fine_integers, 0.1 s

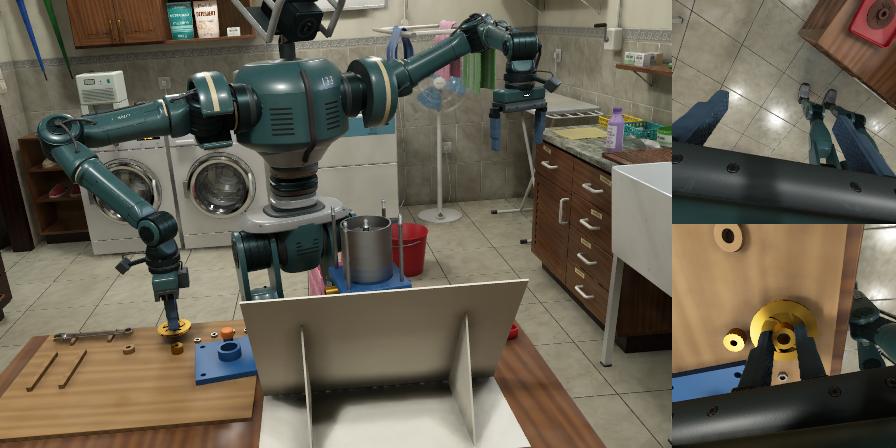R 272 -394 871, 1 0 -100, -98 20 -1, 23. L 395 405 1168, 0 0 -100, 0 -100 0, 110. Base. Camera 1474 -508 1463, -87 37 -33, 41 91 -6
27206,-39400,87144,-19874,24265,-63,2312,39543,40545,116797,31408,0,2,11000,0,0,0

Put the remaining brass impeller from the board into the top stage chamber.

28248,-37458,91245,-19874,24276,-63,0,39498,40548,116820,31405,-2,9,11000,13,10,4
